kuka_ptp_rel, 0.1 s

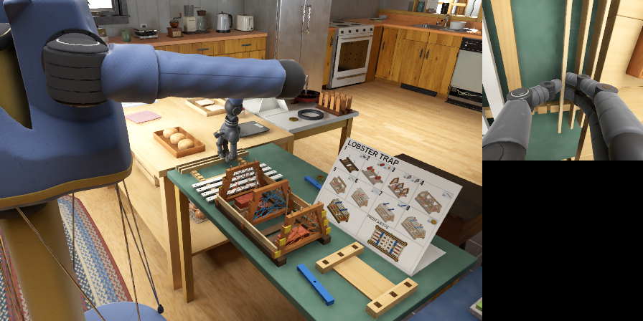R joints 84 -3 -107 88 -61 -4 79, 635 301 822, -4 21 -98, -19 96 22, 1, tips 0 -12 176, 15 12 178, -15 11 178. Torso joints 774. Camera 96 -1127 1575, 35 82 -45, 92 -39 1

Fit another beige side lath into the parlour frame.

PTP_REL {A1 1.44, A2 0.68, A3 -0.18, A4 1.85, A5 -0.52, A6 0.86, A7 -0.18}
GRIP(0.2)
